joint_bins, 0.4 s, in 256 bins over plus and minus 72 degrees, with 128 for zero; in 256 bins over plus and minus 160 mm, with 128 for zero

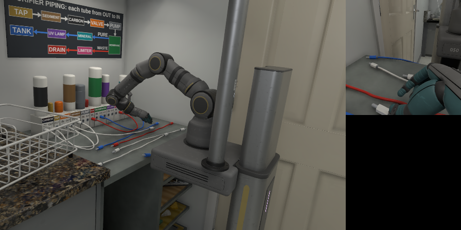R joints 5 55 5 78 142 -94 31, 436 -152 52, -1 -71 -71, -100 2 0, 8, tips 12 25 104, 13 55 106, 5 37 62. Torso joints 580. Base. Camera -332 924 447, 49 -84 -26, -85 -52 9

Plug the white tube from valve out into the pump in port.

131 137 126 122 126 132 127 26 128 128 128 128 128 128 128 128 128 128 128 128 128
